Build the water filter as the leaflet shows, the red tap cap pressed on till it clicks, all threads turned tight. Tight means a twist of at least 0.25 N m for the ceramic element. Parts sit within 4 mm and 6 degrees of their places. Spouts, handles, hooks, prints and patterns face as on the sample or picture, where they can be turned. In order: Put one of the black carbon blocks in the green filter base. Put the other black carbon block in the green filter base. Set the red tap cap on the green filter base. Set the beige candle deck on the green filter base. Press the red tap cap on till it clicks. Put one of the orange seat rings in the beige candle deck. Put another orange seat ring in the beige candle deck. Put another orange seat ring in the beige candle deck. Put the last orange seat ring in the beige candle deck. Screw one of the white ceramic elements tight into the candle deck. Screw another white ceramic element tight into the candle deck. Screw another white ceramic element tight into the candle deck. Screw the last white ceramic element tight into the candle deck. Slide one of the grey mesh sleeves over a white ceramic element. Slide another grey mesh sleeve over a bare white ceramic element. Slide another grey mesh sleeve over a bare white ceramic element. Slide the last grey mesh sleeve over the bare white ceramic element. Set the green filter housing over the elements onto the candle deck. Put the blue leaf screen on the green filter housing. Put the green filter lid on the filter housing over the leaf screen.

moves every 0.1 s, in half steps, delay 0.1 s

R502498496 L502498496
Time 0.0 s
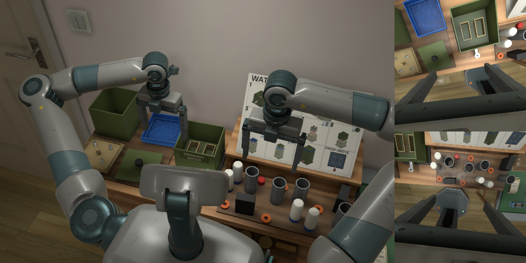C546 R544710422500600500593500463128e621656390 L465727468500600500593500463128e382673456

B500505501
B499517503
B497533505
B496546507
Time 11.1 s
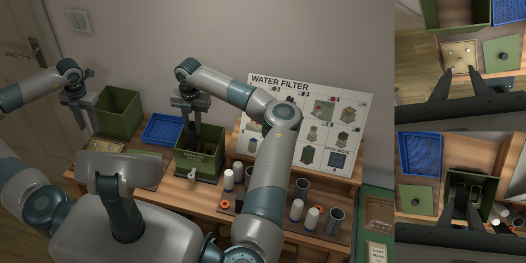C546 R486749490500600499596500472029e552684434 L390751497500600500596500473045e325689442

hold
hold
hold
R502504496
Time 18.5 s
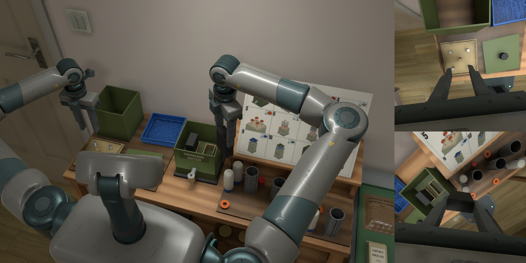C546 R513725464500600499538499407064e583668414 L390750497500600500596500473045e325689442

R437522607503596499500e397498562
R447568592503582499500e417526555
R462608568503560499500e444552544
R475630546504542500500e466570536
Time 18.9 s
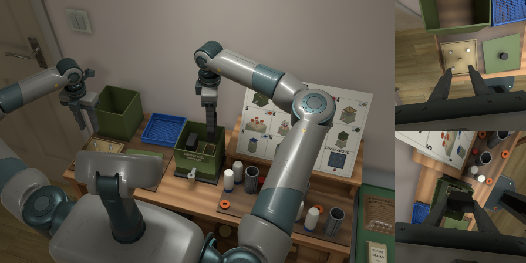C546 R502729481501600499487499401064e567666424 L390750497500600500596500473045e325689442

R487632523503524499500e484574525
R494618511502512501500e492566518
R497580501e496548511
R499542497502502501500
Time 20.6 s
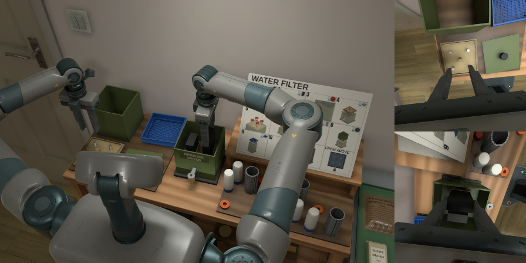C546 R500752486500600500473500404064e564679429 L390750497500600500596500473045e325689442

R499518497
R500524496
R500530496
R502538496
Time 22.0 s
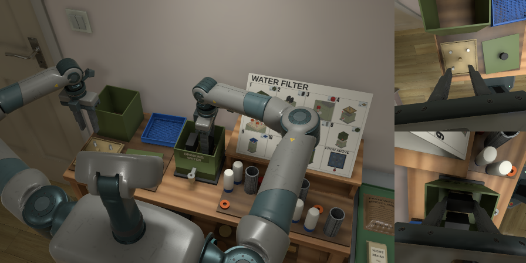C546 R500764486500600500473500404064e564686430 L390750497500600500596500473045e325689442

hold
hold
R501482498
R501454498
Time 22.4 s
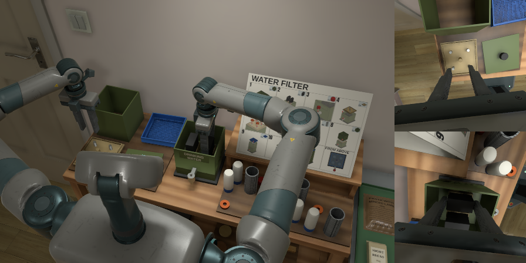C546 R500764486500600500473500404072e564686430 L390750497500600500596500473045e325689442

R510424494500492500497
R524402486500478500500
R552408472500454500493
R585434458499426502500
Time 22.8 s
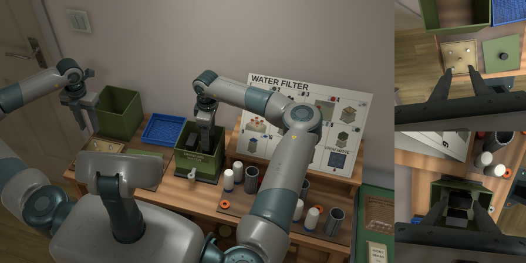C546 R501755485500600500476500403069e565681429 L390751497500600500596500473045e325689442

R611466447499402502493
R624494441499390502500
R628512438500386500492e605520430
R628522438500384500500
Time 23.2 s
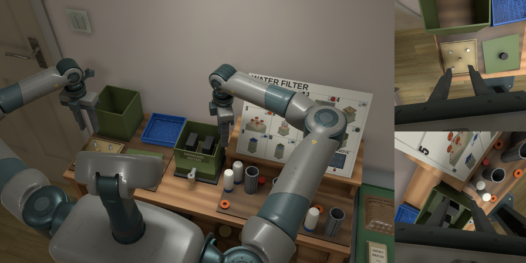C546 R516747478500600500522500402055e579678420 L390750497500600500596500473045e325689442

R625530439500386500494
R625538439498386499500
R613544444498396499496
R595546452498414499500
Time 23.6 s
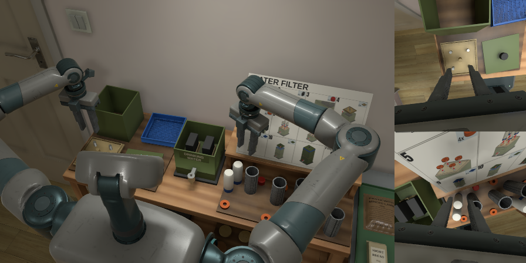C546 R535751469499600500575501434041e595683407 L390750497500600500596500473045e324689442

R567538466498438499500
R538524480
hold
R506504494500494500500
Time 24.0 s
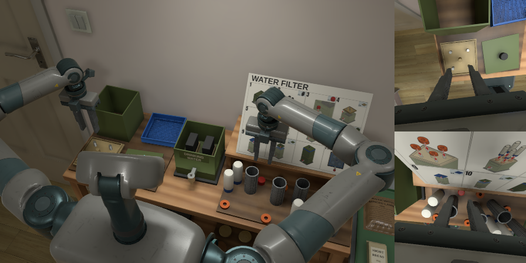C546 R548758463500600500595500468037e603688399 L390750497500600500596500473045e324689442

R502500496
hold
hold
R501518498
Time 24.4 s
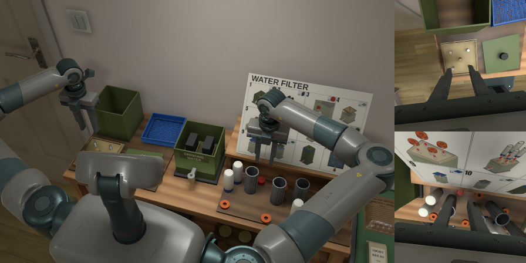C546 R549758463500600499596500470037e604688398 L390750497500600500596500473045e324689442

R501538498501502498500
R501562498e496526507
R501576498
R501584498502500501500
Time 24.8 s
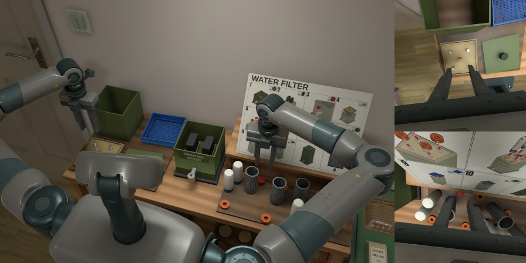C546 R549765463500600500595500470037e604691399 L390751497500600500596500473045e324689442

R500588496
R502588496
R500586496
R502574496
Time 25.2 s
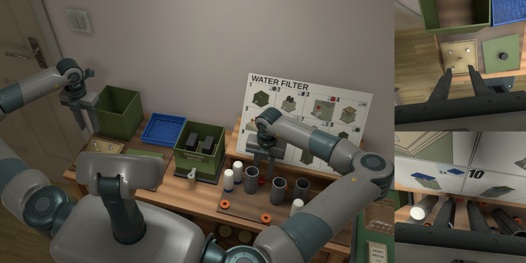C546 R549779463500600500595500470037e604697399 L390750497500600500596500473045e324690442

R501558498
R501538498
hold
hold
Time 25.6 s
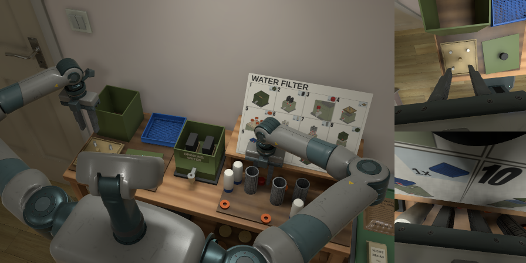C546 R549788463500600500595500470037e603703399 L390750497500600500596500473045e324690442

R500500496500500500463
hold
hold
hold
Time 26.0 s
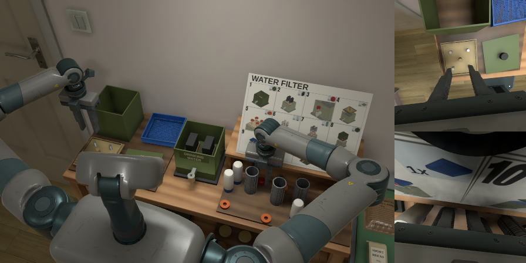C546 R549788463500600500595500470027e603704399 L390750497500600500596500473045e324690442

hold
R501498498
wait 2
R501466498
R501434498
R501394498
R497372496e503430499 Le504498505
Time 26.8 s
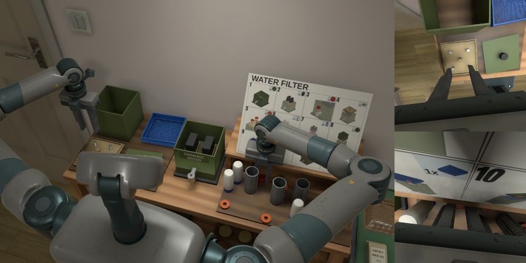C546 R549783463500600500595500470027e603702399 L390750497500600500596500473045e324690442

R489356496e495420504
R478354495
R457360495
R435370494
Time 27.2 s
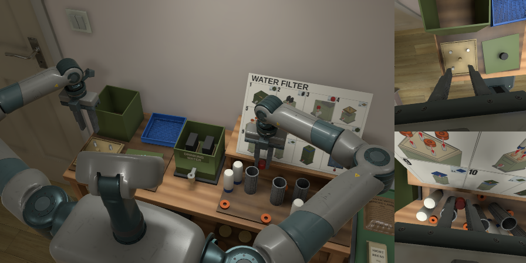C546 R546761463500600500595500470027e604690399 L390750497500600500596500473045e324690442

R409390491
R389412489500498500500
R372442488e428456563
R361468487
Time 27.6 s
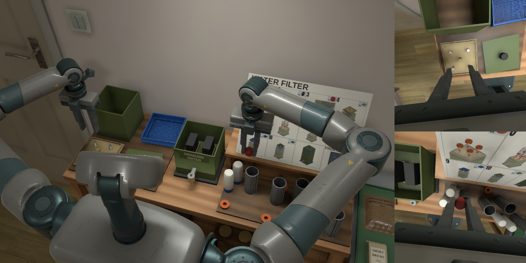C546 R532744462500600500595500470027e597680405 L390750497500600500596500473045e324690442

R356494487500498500500
R356516487
R359536486
R365554487501498503500
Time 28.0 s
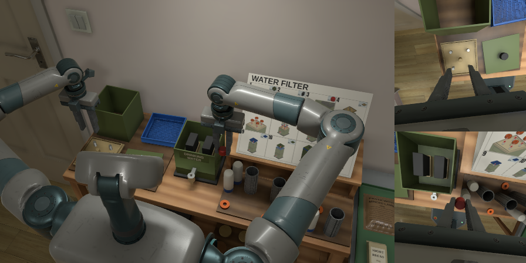C546 R510743461501600500596499471027e584676416 L390750497500600500596500473045e325690442

R377574487e408538563
R389588489501498503500
R416596490
R442592493
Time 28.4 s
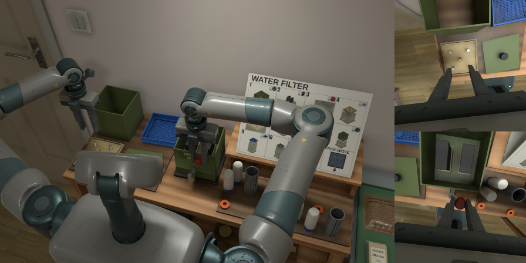C546 R490755460500600500596500472027e570681426 L390750497500600500596500473045e325689442

R469566494
R487536495
hold
hold
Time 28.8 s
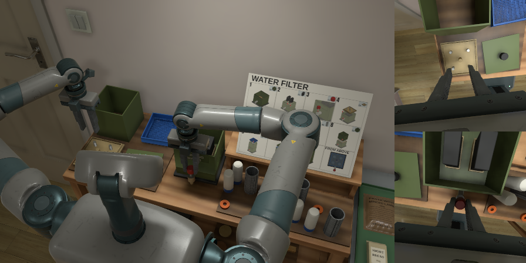C546 R484765459500600500596500472027e564688430 L390751497500600500596500473045e325689442

hold
hold
R501502498500498500500
R501506498
R501512498
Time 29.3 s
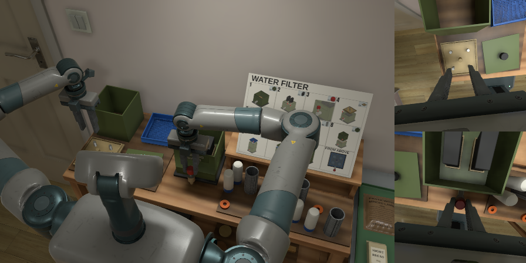C546 R484766459500600500596500473027e564689430 L390750497500600500596500473045e325689442

R501518498501498498500
R501524498
R501528498
R501522498500500500500
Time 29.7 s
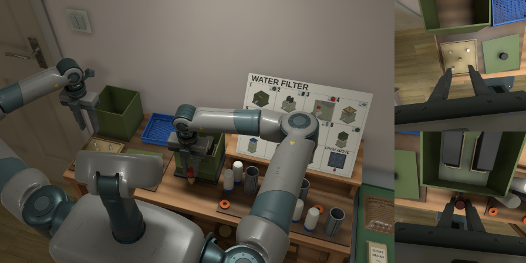C546 R484769459500600500596500473027e564690430 L390750497500600500596500473045e325689442

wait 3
R502506496
R502508496
R502512496
hold
R502514496
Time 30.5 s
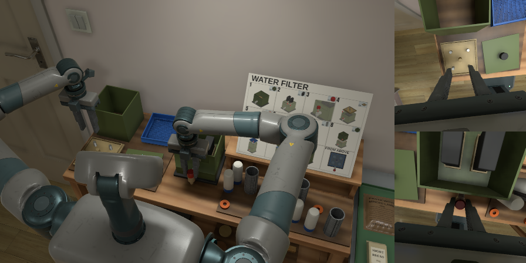C546 R484771459500600500596500473027e563692431 L390750497500600500596500473045e325689442

hold
hold
R502516496
R502518496
R502520496
R502522496
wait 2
R502526496
R502528496
R502530496
R502532496
hold
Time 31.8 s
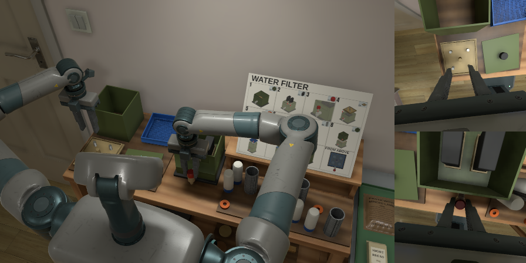C546 R484771459500600501596500473027e563692431 L390750497500600500596500473045e325689443

hold
R502520496
R502510496
R502504496
R502498496
hold
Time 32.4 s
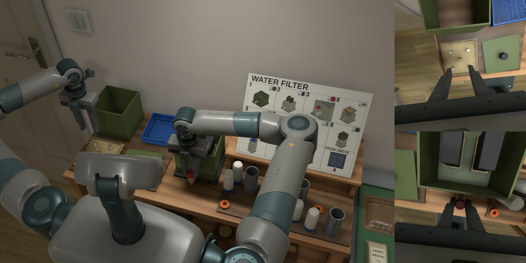C546 R484771459500600500596500473027e563692431 L390751497500600500596500473045e325689443

hold
hold
hold
hold
R501498498500500500510
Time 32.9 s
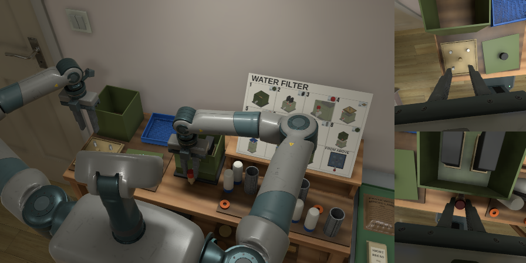C546 R484771459500600500596500473027e563692431 L390750497500600500596500473045e325689442

R501498498500500500509
hold
hold
R505484496 L502506496500502500497
R516456493 L502522496
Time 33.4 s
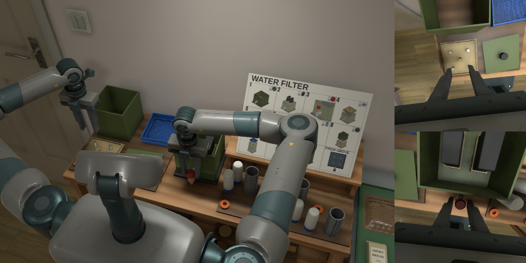C546 R484771459500600500596500473037e563692431 L390750497500600500596500473045e325689442

R537432486 L502552496499504502495
R569420479 L504588497499504502500
R598422467500500500503e586448447 L504610497
R619430463 L504614497500504500500
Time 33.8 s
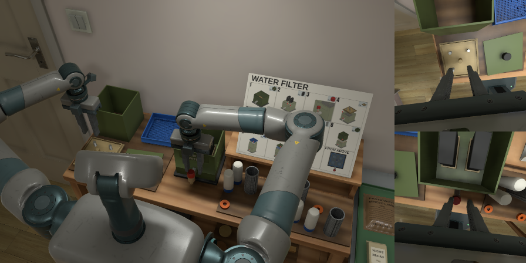C546 R489763458500600500596500473036e568687428 L390757497500600500596500471038e325691443

R628440459 L502590496
R633448457 L502554496
R636456456 L501524498502500501497
R639462456 L499506497500500500497
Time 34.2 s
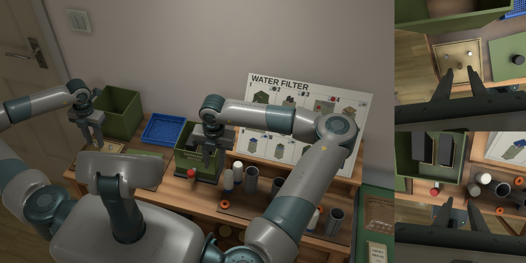C546 R508753452500600501596500473039e585681416 L390773497500600499595500470038e325696443

R639468456497502501504e598492397 L501500498
R641474456e594498392
R641482456e587500388
R641490456
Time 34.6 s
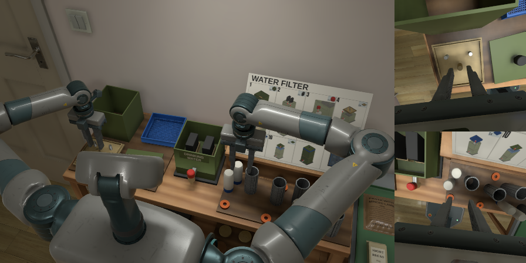C546 R530747446500600500596500473043e601679400 L390774497500600499595500470035e325696443

R631504458
R611522465
R581530474501500498503
R545524484
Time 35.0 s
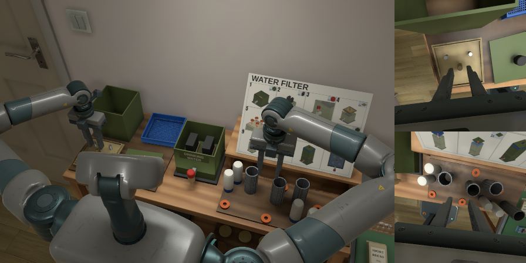C546 R550747440499600500596501473043e613682382 L390774497500600499595500470035e325697443

hold
R506502497
hold
hold
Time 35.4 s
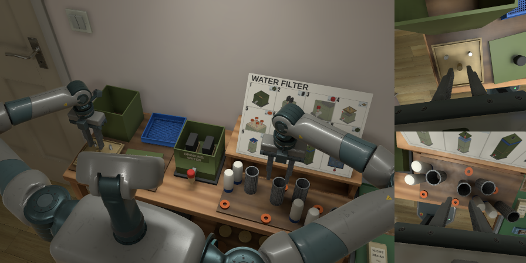C546 R556750438500600500596500473046e616684377 L390774497500600499595500470035e325697443

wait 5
R499500497
hold
hold
L499522497502500501500e505500507
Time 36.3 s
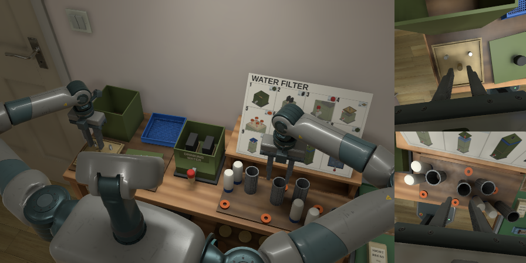C546 R556750438500600500596500473046e616684377 L390774497500600499595500470035e325697443

L499546497
L499560497
L498558499
L501540498
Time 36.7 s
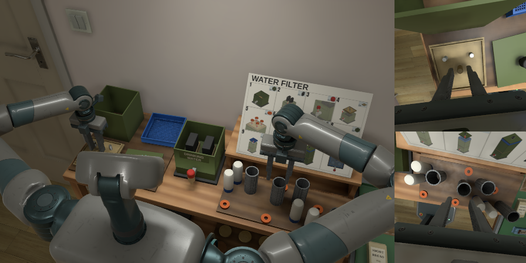C546 R556750438500600500596500473046e616684377 L390781497499600500595501470035e326697444

L501520498
hold
L500500496501500498465
hold
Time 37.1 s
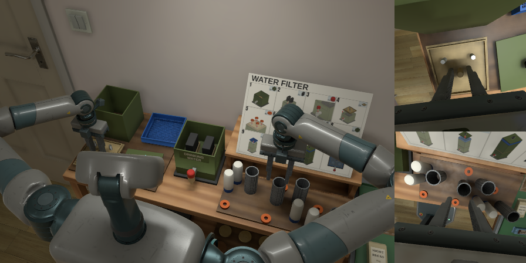C546 R556750438500600500596500473046e616684377 L390785497499600500595501470035e326699444

L501498498
hold
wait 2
L501466498
L501432498
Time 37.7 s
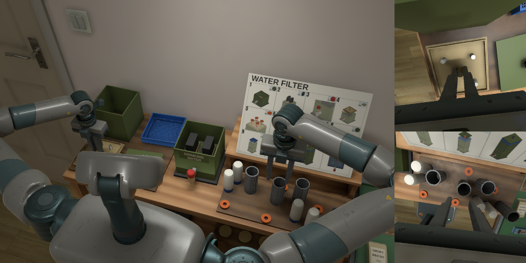C546 R556750438500600500596500473046e616684377 L390785497500600500595500470015e326699444

R499498497 L501392498
L499368497
L500356496e499458497
L502350496
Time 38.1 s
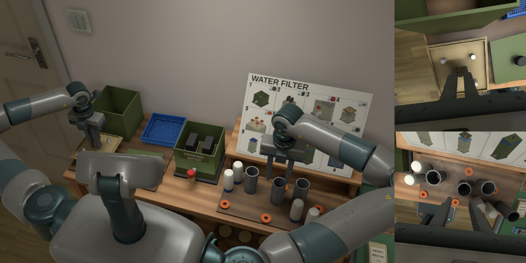C546 R556750438500600500596500473046e616684377 L390772497500600500595500470015e325696443

L514354496
L532364495
L568390492499498502500
L603418488
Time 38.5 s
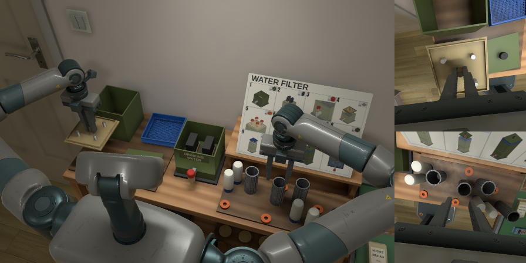C546 R556750438500600500596500473046e616684378 L392749497500600500595500470015e326689443

L629444486e584462576
L641462484e589460574
L647474483
L649480482
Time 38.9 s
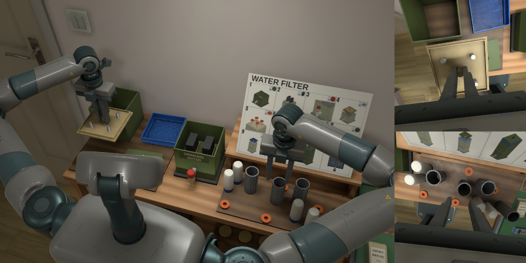C546 R556750438500600500596500473046e616684378 L409738496499600500596501471015e337683454

L648486484501498498500
L648490484
L648494484e621480562
L648498484e628480557
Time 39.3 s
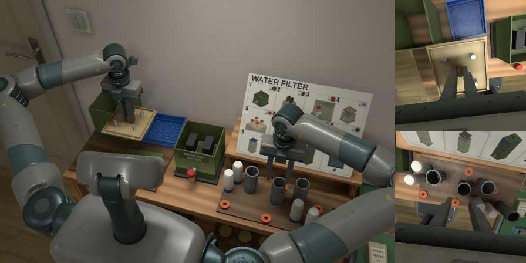C546 R556750438500600500596500473046e616684378 L433736493499600500596501471015e353679465

L648500484e630482551
L648504484e637488546
L648506484e638494540
L648512484501498498500e639500533
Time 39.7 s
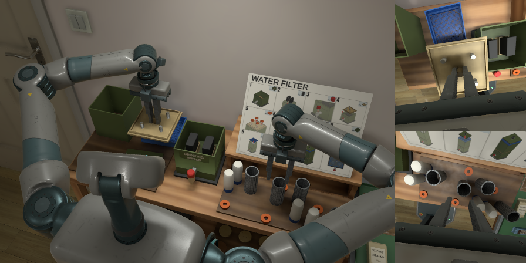C546 R556750438500600500596500473046e616684378 L456736491499600500596501472015e374675473

L646518484e639504526
L641524484
L621536487
L598542488
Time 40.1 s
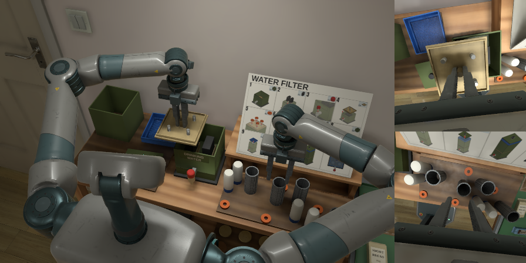C546 R556750438500600500596500473046e616684378 L480739489499600500596501473015e396675478

L561534493
hold
L508506498
hold
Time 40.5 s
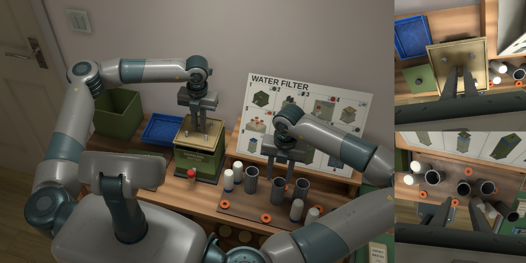C546 R557751438500600500596500473046e616684377 L493745488500600500596500473015e408678479

hold
hold
hold
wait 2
L495498497
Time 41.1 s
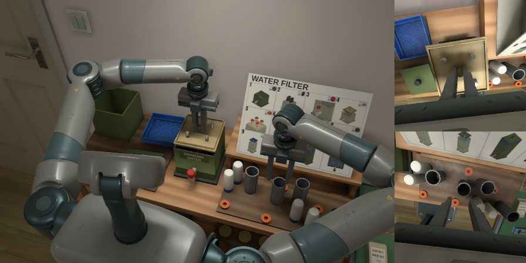C546 R556750438500600500596500473046e616684377 L493745488500600500596500473015e408679479

hold
hold
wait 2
L496502498
L496508498
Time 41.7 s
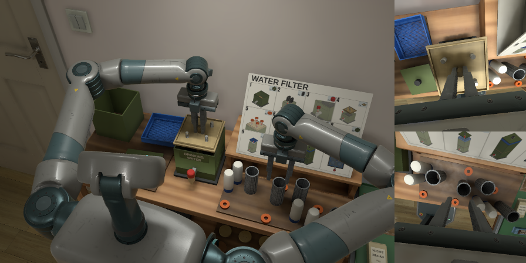C546 R556750438500600500596500473046e616684377 L493745488500600500596500473015e408679479

L495514497
L496518498
L496522498
L498524499
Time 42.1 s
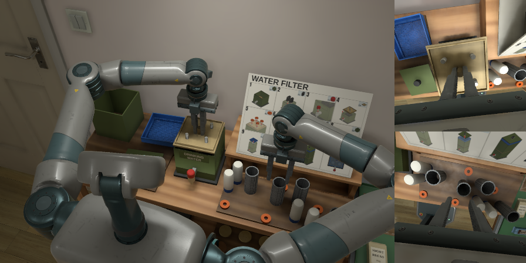C546 R556750438500600500596500473046e616684377 L492747488500600500596500473015e407680479

L498518499
hold
hold
hold
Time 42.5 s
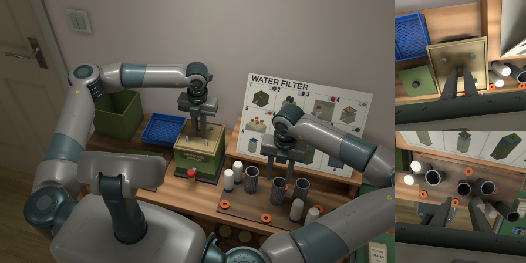C546 R556750438500600500596500473046e616684377 L492751488500600500596500473015e407682479

L496486498500500500500
L496474498
L496460498
R496494500 L495452497
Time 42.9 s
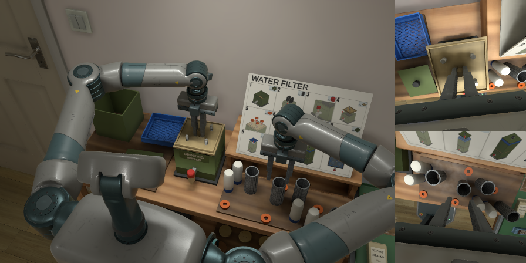C546 R556750438500600500596500473046e616684377 L492749488500600500596500473015e407681479

R482478504 L477444496
R463460509500500500497 L455438495
R430452519e463466559 L416444495e427470492
R400456527e447464583 L382458494e395480488
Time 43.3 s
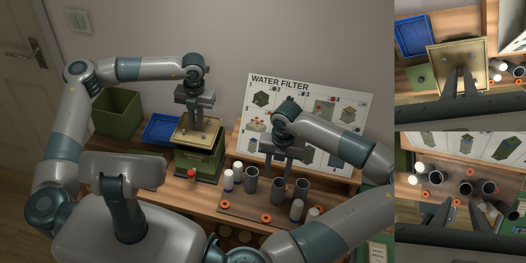C546 R554747439500600500596500473046e615683379 L489740487500600500596500473015e405677479

R378468531e433468600 L358476492e373492482
R369478535e423476606 L350490490e364504477
R366488536e416482607 L348500489e363512470
R368496537500500500497e411486604 L351506489e363518463
